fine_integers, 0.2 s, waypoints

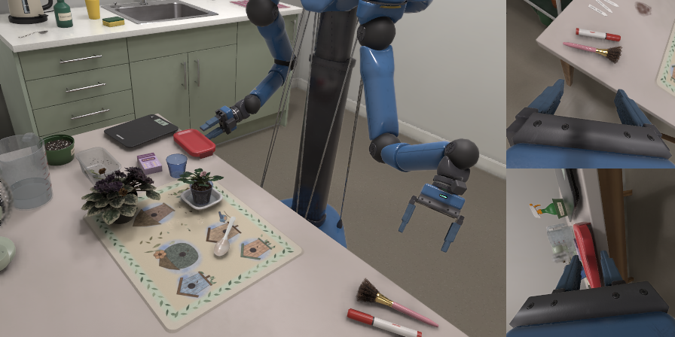R 323 -280 26, 90 -31 -32, -30 10 -95, 38. L 519 574 109, 62 -3 -78, 9 -99 11, 94. Camera 1389 632 760, -71 -46 -54, -57 82 5
32272,-27994,2638,-12272,17194,-12366,3772,51858,57445,10882,28899,1912,10063,9400

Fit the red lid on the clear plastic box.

33124,-28278,2416,-12279,17189,-12379,3772,51880,57486,10843,28895,1913,10058,9400
